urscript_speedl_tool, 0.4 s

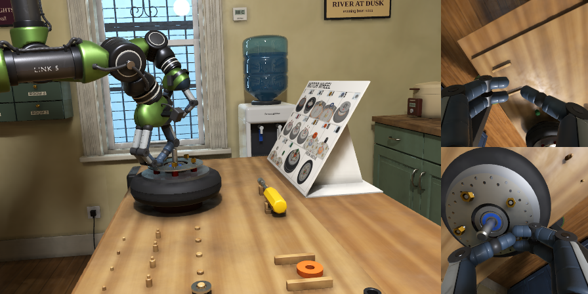R -142 179 771, 0 100 0, -59 0 -81, 0, tips 0 -7 128, 12 5 129, -12 4 128. L -137 115 1155, 0 100 0, 91 0 -41, 16, tips 0 17 129, 12 -16 131, -12 -15 131. Base. Camera 284, -1 18 98, 100 4 0

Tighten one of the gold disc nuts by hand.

speedl(in_tool([-0.002, 0.002, -0.008, -0.03, 0.01, -0.69]), a=5) # right
rq_move(244) # right
set_thumb([0.000, -0.027, 0.011]) # right
set_index([0.000, 0.020, 0.008]) # right
set_middle([0.000, 0.022, 0.009]) # right
speedl(in_tool([-0.001, 0.000, 0.000, 0.00, 0.00, 0.00]), a=5) # left
rq_move(222) # left
set_thumb([0.000, 0.000, 0.000]) # left
set_index([0.000, 0.000, 0.000]) # left
set_middle([0.000, 0.000, 0.000]) # left
set_base([0.000, 0.000, 0.000])
